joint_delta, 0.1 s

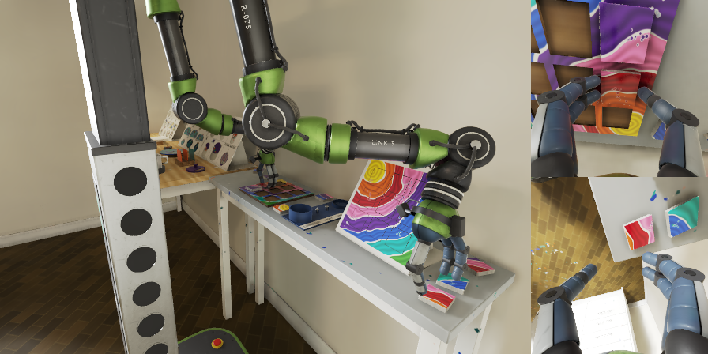R joints 47 5 83 -27 -110 -41, 316 -544 85, 10 -14 -99, 98 -13 12, 63, tips 0 -41 146, 12 39 147, -12 39 147. L joints -8 2 76 -38 -85 -77, 462 234 27, 0 -3 -100, 1 100 -3, 52, tips 0 35 145, 12 -35 146, -12 -35 146. Torso joints 837. Base. Camera -198 -737 420, 53 79 -30, 83 -56 0

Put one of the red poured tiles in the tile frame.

R508597329612498675500t500500499i500500500m500500500 L500497513501492494503t500502500i500498500m500498500 B500500500
